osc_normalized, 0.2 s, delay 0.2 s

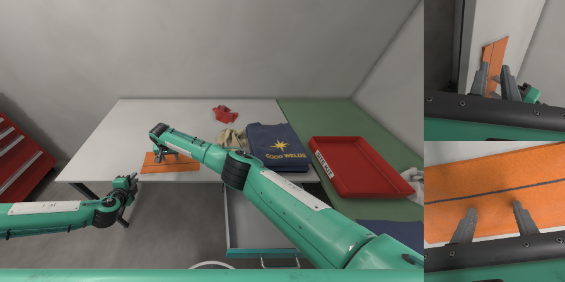R 648 221 825, 15 1 -99, -9 100 0, 56. L 509 348 860, 88 4 -46, 46 4 89, 20. Base. Head 0 45. Camera 136 4 1469, 71 0 -71, 0 -100 0

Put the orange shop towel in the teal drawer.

[0.000, 0.001, -0.026, 0.000, 0.000, 0.000, -0.02, 0.000, 0.000, 0.000, 0.000, 0.000, 0.000, 0.64, 0.000, 0.000, 0.000, 0.000, 0.000]
